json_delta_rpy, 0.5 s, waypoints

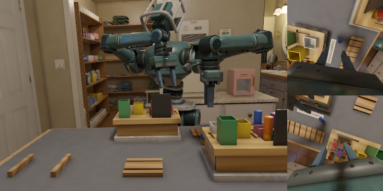R 411 157 241, 14 22 -97, 83 -56 -1, 55. L 457 337 186, 0 0 -100, -91 -41 0, 41. Base. Camera 1238 494 365, -86 -47 -18, -47 88 -4

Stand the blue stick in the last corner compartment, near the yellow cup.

{"right": {"position": {"x": 35.2, "y": -104.5, "z": 24.7}, "rotation": {"roll": -4.2, "pitch": 2.8, "yaw": 11.7}, "grip": 1.00}, "left": {"position": {"x": -14.6, "y": -21.0, "z": -61.6}, "rotation": {"roll": -0.1, "pitch": 0.0, "yaw": 0.0}}}
